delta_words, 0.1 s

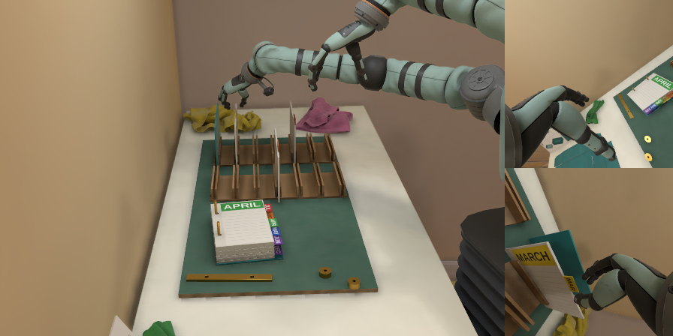R -70 616 1693, -1 87 50, -100 0 -2, 26, tips 12 20 104, 20 58 105, 6 59 105. L 148 356 1088, 0 100 0, 97 0 23, 81, tips 13 10 103, 18 -89 104, 3 -90 105. Base. Camera 800, -1 44 90, 100 3 0

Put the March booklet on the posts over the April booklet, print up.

R left 1 down 10 tipaway 0 close 9t500505500i500495500m500495500 L right 0
